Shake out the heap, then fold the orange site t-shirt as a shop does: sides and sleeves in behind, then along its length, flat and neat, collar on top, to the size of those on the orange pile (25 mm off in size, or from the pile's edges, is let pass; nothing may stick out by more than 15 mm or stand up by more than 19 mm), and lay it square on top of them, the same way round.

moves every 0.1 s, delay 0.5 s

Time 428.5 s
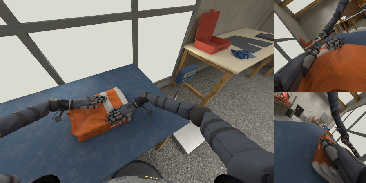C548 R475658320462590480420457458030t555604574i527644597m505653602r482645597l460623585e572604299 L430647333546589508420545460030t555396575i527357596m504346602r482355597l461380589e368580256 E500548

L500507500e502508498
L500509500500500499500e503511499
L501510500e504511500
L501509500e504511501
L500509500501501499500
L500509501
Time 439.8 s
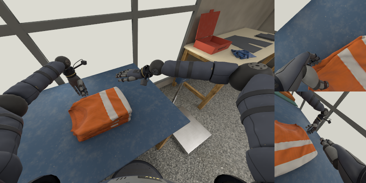C548 R488612358479597511412476542030t555604574i527643597m504654602r483645598l460622585e590555308 L410631356540567437530426440068t515495625i521412626m504412625r488411621l473411609e389575291 E500548

L503504496
L503504495
L503503494
L503502494
L503501494
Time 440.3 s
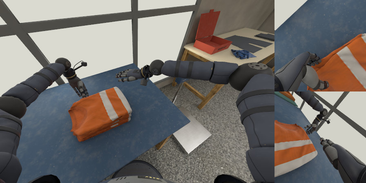C548 R489612358479597511412476542030t555604574i527643597m504654602r483645598l460622585e590555308 L411633353540566437528425440068t515495625i521412626m504412625r488411621l473411609e388576289 E500548

L503500494e495497496
L503500494
L503500495
L503501495
L503500496
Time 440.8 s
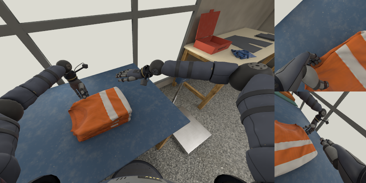C548 R489612358479597511412476542030t555604574i527643597m504654602r483645598l460622585e590555308 L412635351540566437529426440068t515495625i521412626m504412625r488411621l473411609e386577287 E500548

hold
hold
hold
hold
hold
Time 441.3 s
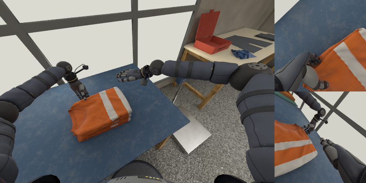C548 R488612358479597511412476542030t555604574i527643597m504654602r483645598l460622585e590555308 L414635348540567437529426440068t515495625i521412626m504412625r488411621l473411609e384577285 E500548

hold
hold
hold
hold
hold
hold
hold
hold
Lm500500499
hold
hold
hold
Lm500500501
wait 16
Lm500499500
hold
hold
hold
hold
L498496502
L497493506
L494491512
L491491516m500501500
L489489515501501501500
L487486512502503501500
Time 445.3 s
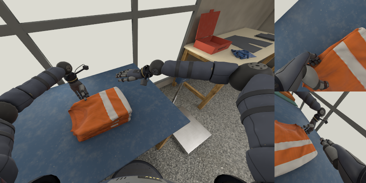C548 R488612358479597511412476542030t555604574i527643597m504654602r483645598l460622585e590555308 L414634348540566437528425440068t515495625i521412626m504411625r488411621l473411609e384577285 E500548

L487484509502505501500
L487483507502505502500
L487483503502505502500
L486483499501505502500
L486483495502505502500
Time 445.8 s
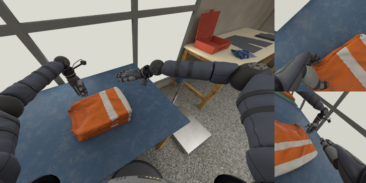C548 R488612358479597511412476542030t555604574i527643597m504654602r483645598l460622585e590555308 L408629355538567437528426438068t515495625i521412626m504412625r488411621l473411609e388574290 E500548

L487483492502505501500
L487483490502505501500
L487483491502505502500
L487483491502504502500
L487484491501504501500
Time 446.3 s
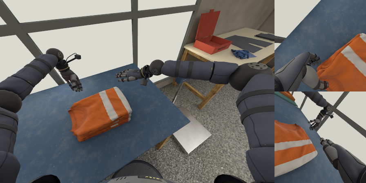C548 R488612358479597511412476542030t555604574i527643597m504654602r483645598l460622585e590555308 L401619356530571436524429433068t515495625i521412626m504412625r488411621l473411609e387569290 E500548

L489487493501504501500
L493491495501503501500
L496495497
hold
hold
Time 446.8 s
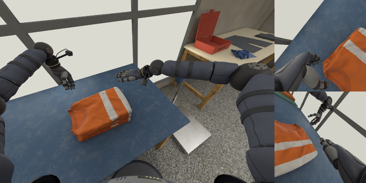C548 R488612358479597511412476542030t555604574i527643597m504654602r483645598l460622585e590555308 L393611351523574436520432429068t515495625i521412626m504412625r488411621l473411609e381566285 E500548

hold
hold
R494503496
R487507492500500501500
R479512488
R474515486501501501500
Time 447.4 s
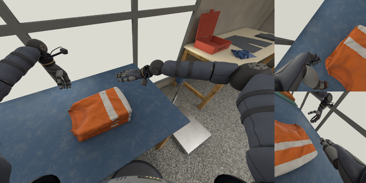C548 R488612358479597511412476542030t555604574i527643597m504654602r483645598l460622585e590555308 L391608350520574436519433428068t515495625i521412626m504412625r488411621l473411609e380565284 E500548

R471516484
R471516483
R471517483500500501500
R472516484501501502500
R472516484
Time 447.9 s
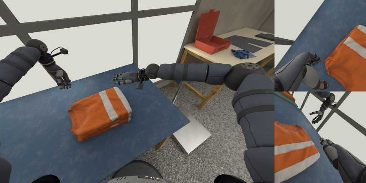C548 R480617353478597511413475542030t555604574i527643597m504654602r483645598l460622585e585557311 L391608350520574436519433428068t515495625i521412626m504412625r488411621l473411609e380565284 E500548

R471516484
R471517484501500502500
R472517484501501502500e479527497
R473517484501501502500e477525496
R472516484501501502500e476524495
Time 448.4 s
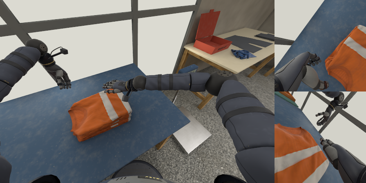C548 R465626344476596512414473543030t555604574i527643597m504654602r483645598l460622585e574569313 L391608350520574436519433428068t515495625i521412626m504412625r488411621l473411609e380565284 E500548

R472518483501501502500e476526493
R472518484501502502500
R473518485
R475519486501501501500
R481518490
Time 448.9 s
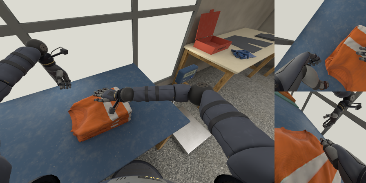C548 R449635335473595513415470544030t555604574i527643597m504654602r483645598l460622585e561583311 L391608350520574436519433428068t515495625i521412626m504412625r488411621l473411609e380565284 E500548

R488515494
R495509498e495511493
Re499507496
hold
hold
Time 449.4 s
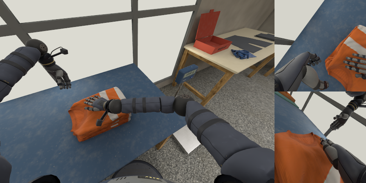C548 R435645328472595515417468545030t555604574i527643597m504654602r483645598l460622585e549595306 L391608350520574436519433428068t515495625i521412626m504412625r488411621l473411609e380565284 E500548

hold
hold
R500502500
R499504501e499507495
R499506501e499511493
R499508501e499510493
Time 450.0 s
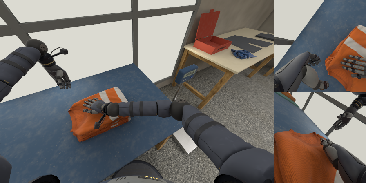C548 R434647327472595515417468545030t555604574i527643597m504654602r483645598l460622585e548598304 L391608350520574436519433428068t515495625i521412626m504412625r488411621l473411609e380565284 E500548

R499508501e498507495
R498508501501500501500e497505497
R498507503e497503498
R497506504500500500500
R496504505
R496503506
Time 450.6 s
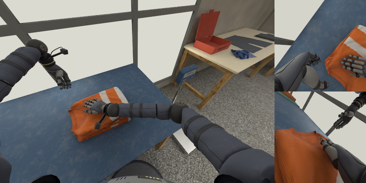C548 R433650328472595515417468545030t555604574i527643597m504654602r483645598l460622585e547602301 L391608350520574436519433428068t515495625i521412626m504412625r488411621l473411609e380565284 E500548

R496501508
R496501508r499500499
R496500508
R496500508
R497500507
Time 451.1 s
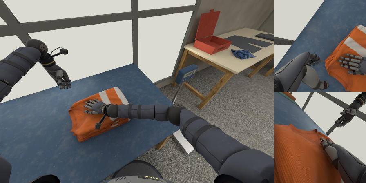C548 R432654330471594516417467545030t555604574i527643597m504654602r483645598l460622585e544602301 L391608350520574436519433428068t515495625i521412626m504412625r488411621l473411609e380565284 E500548

R498500504
R499500502
hold
Rl500501500
Rr499500501
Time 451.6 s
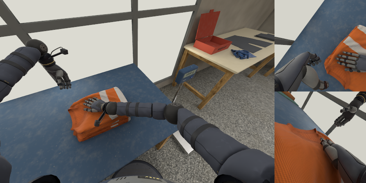C548 R429654334471594516417467545030t555604574i527643597m504654602r483645597l460622585e541600302 L391608350520574436519433428068t515495625i521412626m504412625r488411621l473411609e380565284 E500548

hold
hold
Rl500500499
Rl500499500
hold
hold
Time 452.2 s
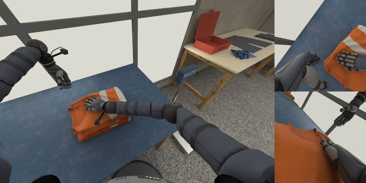C548 R429654335471594516417467545030t555604574i527643597m504654602r482645597l460623585e540600302 L391608350520574436519433428068t515495625i521412626m504412625r488411621l473411609e380565284 E500548

hold
Rl500501500
Rr500500499
hold
hold
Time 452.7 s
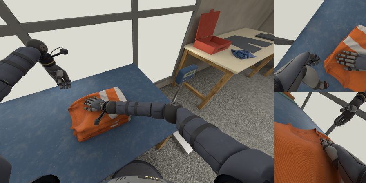C548 R429654335471594516417467545030t555604574i527643597m504654602r482645598l460622585e540600302 L391608350520574436519433428068t515495625i521412626m504412625r488411621l473411609e380565284 E500548

hold
hold
hold
hold
hold
Rr500500501
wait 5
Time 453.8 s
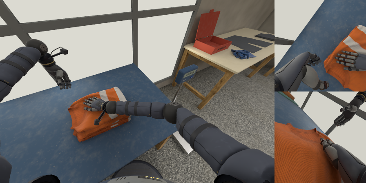C548 R429654335471594516417467545030t555604574i527643597m504654602r482645597l460623585e540600302 L391608350520574436519433428068t515495625i521412626m504412625r488411621l473411609e380565284 E500548

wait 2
R500500499
R501500498
R502501498
R502501497
R502500497
R502500497
R502501497
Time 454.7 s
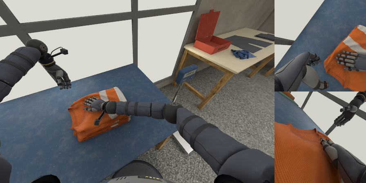C548 R429654335471594516417467545030t555604574i527643597m504654602r482645598l460623585e541600301 L391608350520574436519433428068t515495625i521412626m504412625r488411621l473411609e380565284 E500548

R502501498
hold
R501499500500500499500
hold
hold
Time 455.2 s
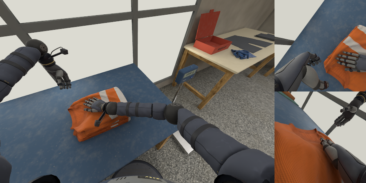C548 R430654333471594516417467545030t555604574i527643597m504654602r482645598l460623585e542601301 L391608350520574436519433428068t515495625i521412626m504412625r488411621l473411609e380565284 E500548

hold
R500500500
hold
hold
hold
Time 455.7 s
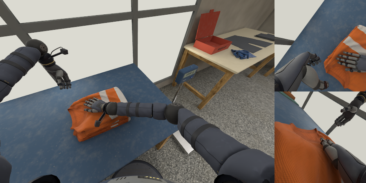C548 R430654333472595516417468545030t555604574i527643597m504654602r482645598l460623585e542601301 L391608350520574436519433428068t515495625i521412626m504412625r488411621l473411609e380565284 E500548

hold
R500492499
R501484499
R502476498499498501500
R503473496499496501500
R506480491500491501500
R510490487501486501500e517487509
R511495486500484502500e516485509
R511496486500483502500
R510495486500483502500
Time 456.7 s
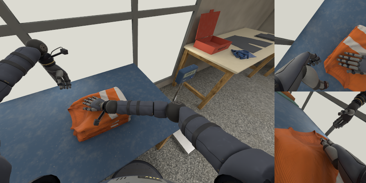C548 R431645332470594514416467543030t555604574i527643597m504654602r482645598l460623585e545596305 L391608350520574436519433428068t515495625i521412626m504412625r488411621l473411609e380565284 E500548

R510495485500484502500
R509498489499487501500e497462511
R506500494499492501500e495475506
R503501496500494501500e502500500
R503500495500494501500e511527494
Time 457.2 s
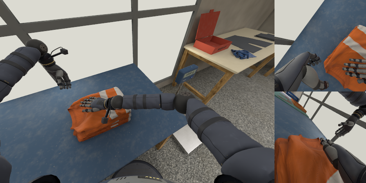C548 R436641324465593506408464516030t555604574i527643597m504654602r482645598l460623585e552584311 L391608350520574436519433428068t515495625i521412626m504412625r488411621l473411609e380565284 E500548

R506503495499491501500e516544488
R508506495500487501500e512546484
R509509493500484502500e505541483
R508509493500483503500e500531485
R507509493500484503500
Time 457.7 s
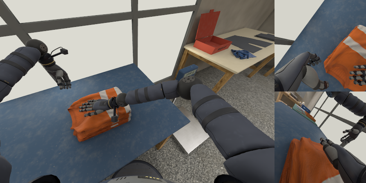C548 R439641320462593500407462502030t555604574i527643597m504654602r482645598l460623585e554578313 L391608350520574436519433428068t515495625i521412626m504412625r488411621l473411609e380565284 E500548

R507509493500484502500
R507508493499485502500
R505506495499489502500
R503504497500493501500
hold
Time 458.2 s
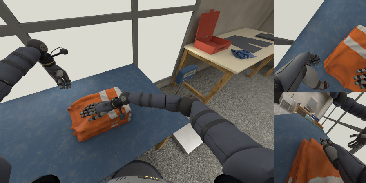C548 R443644317460591489411459478030t555604574i527643597m504654602r482645598l460623585e556597305 L391608350520574436519433428068t515495625i521412626m504412625r488411621l473411609e380565284 E500548

hold
hold
R500502500
R500504500
R500507500
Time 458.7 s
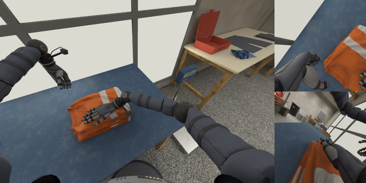C548 R446648314461590481419456461030t555604574i527643597m504654602r482645598l460623585e553601302 L391608350520574436519433428068t515495625i521412626m504412625r488411621l473411609e380565284 E500548

R500508500500500501500
R500509499
R500509499499500501500
R500510500
R499509500500501501500
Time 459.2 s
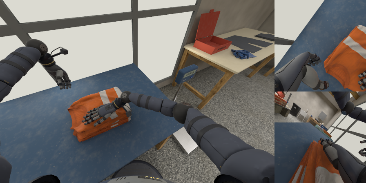C548 R446650314461590481419456461030t555604574i527643597m504654602r482645598l460623585e552602302 L391608350520574436519433428068t515495625i521412626m504412625r488411621l473411609e380565284 E500548

R499509499500501501500
R500509499500500501500
R502508498
R503506495
R504503493e507501500
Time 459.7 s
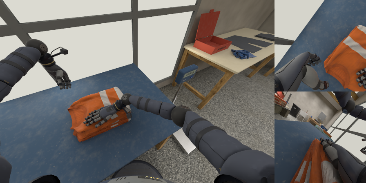C548 R445654314459589480420454462030t555604574i527643597m504654602r482645598l460623585e550605300 L391608350520574436519433428068t515495625i521412626m504412625r488411621l473411609e380565284 E500548

R505501492t500501501e509500501
R504500493i501500500e508500500
R503500495
Rt499500500
hold
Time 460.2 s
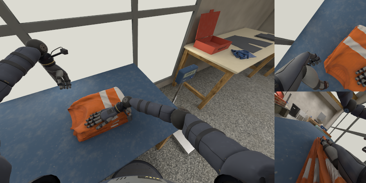C548 R446658312458589480420454462030t555604574i526643597m504654602r482645598l460623585e551607298 L391608350520574436519433428068t515495625i521412626m504412625r488411621l473411609e380565284 E500548

Rt498501500
Rt498501500
Rt501500500
R501500499t501500500
R501500499500500501500
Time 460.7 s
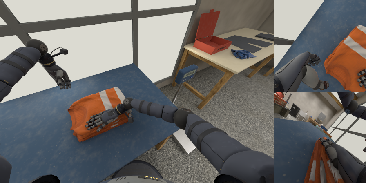C548 R447658310458589480420454462030t556604574i527644597m504654602r482645598l460623585e554607298 L391608350520574436519433428068t515495625i521412626m504412625r488411621l473411609e380565284 E500548

R501501498t501500500
R501501498t502499500
R501500498t500499500
Rt499500500
Rt499500500
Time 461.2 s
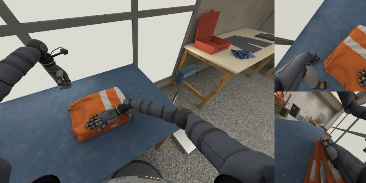C548 R448658310458588480420453462030t556604574i527644597m504654602r482645598l460623585e554608298 L391608350520574436519433428068t515495625i521412626m504412625r488411621l473411609e380565284 E500548

Ri500499500
hold
hold
hold
Rt500501500i500500501
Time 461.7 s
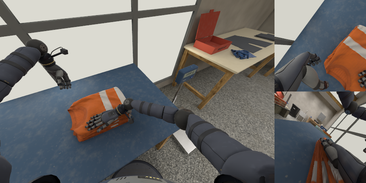C548 R448658309458588480420453462030t556604574i527644597m504654602r482645598l460623585e555608298 L391608350520574436519433428068t515495625i521412626m504412625r488411621l473411609e380565284 E500548

hold
hold
hold
hold
hold
hold
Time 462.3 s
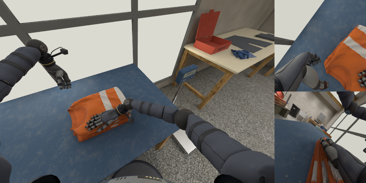C548 R448658309458588480420453462030t556604574i527643597m504654602r482645598l460623585e555608298 L391608350520574436519433428068t515495625i521412626m504412625r488411621l473411609e380565284 E500548

R501491500
R502480500500500499500
R505469503501501497500
R510463506502503496500e520473517
R518464512502508496500e528470517
R525468517501511496500e533470513
R528470519500512496500i500500499
R528470520501512495500
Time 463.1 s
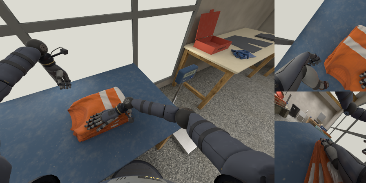C548 R449650309459589481419455462029t556604574i527643597m504654602r482645598l460623585e558604301 L391608350520574436519433428068t515495625i521412626m504412625r488411621l473411609e380565284 E500548

R528470519501512495500
R528470520501512496500i500501500
R526473524501513496500
R524475528500515496500e519466502
R523476530499515496500e516467501
